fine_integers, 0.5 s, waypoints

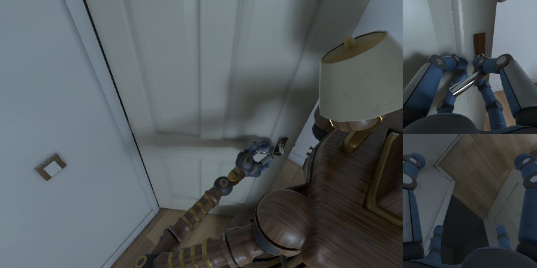R 545 -756 954, -5 2 -100, -5 100 2, 195, tips 0 -110 179, 109 0 179, 0 109 179, -109 0 179. L 261 -158 1019, -23 -97 5, -70 20 68, 21, tips 0 21 179, 19 0 178, 0 -20 178, -20 0 178. Camera 132 536 1943, 37 -50 -79, -80 -59 0
54462,-75635,95435,722,-30896,-279,19540,0,-10958,17893,10937,2,17899,-1,10938,17899,-10938,1,17899,26137,-15831,101878,13291,-7746,4681,2075,0,2081,17896,1933,6,17793,20,-1954,17792,-1956,0,17826

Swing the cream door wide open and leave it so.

54520,-75618,95418,711,-30895,-281,19540,0,-10955,17894,10935,2,17900,-1,10935,17900,-10935,2,17900,26099,-15589,102022,13204,-7823,4715,2217,0,2181,17896,2080,-4,17881,44,-2109,17867,-2103,15,17912
